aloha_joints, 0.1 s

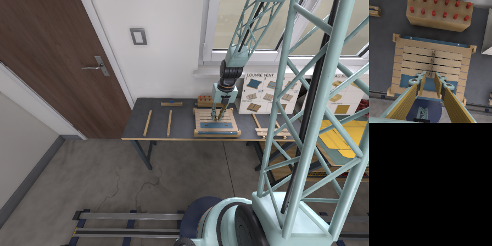R joints 1 31 127 -1 21 0, 626 -10 86, 1 -1 -100, -1 -100 1, 30. Torso joints 13. Base. Head 0 50. Camera 57 210 707, 64 0 -77, 0 -100 0
[0.014, 0.544, 2.214, -0.015, 0.371, 0.006, 0.17, 0.013, 0.000, 0.000, 0.000, 0.000, 0.877]

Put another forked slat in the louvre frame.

[0.053, 0.508, 2.207, -0.011, 0.416, -0.036, 0.17, 0.013, 0.000, 0.000, 0.000, 0.001, 0.877]
